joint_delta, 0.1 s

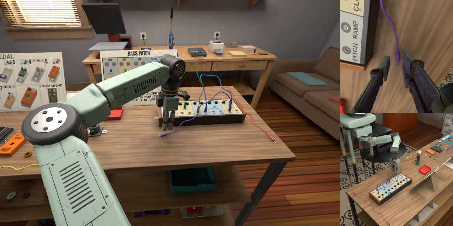R joints -43 106 83 93 76 100 24, 747 -27 912, -2 8 -100, -97 -26 0, 23. Torso joints 591. Base. Head -4 36. Camera 243 -6 1336, 81 -6 -59, -7 -100 0

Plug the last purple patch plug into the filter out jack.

R498488514513511485479500 B500500500
